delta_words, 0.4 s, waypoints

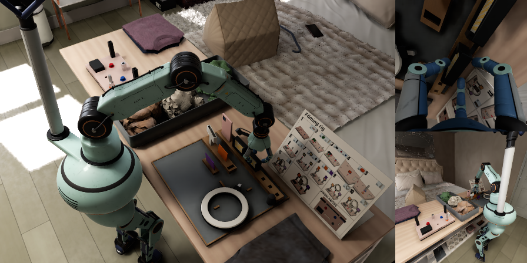R 238 1214 960, 0 100 1, 85 0 53, 48, tips 0 -32 146, 28 16 147, -28 16 146. Base. Camera 2098, 0 74 67, 100 1 0

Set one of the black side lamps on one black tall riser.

R right 0 tipaway 0 close 10t500505500i495497500m504498500 B499500500
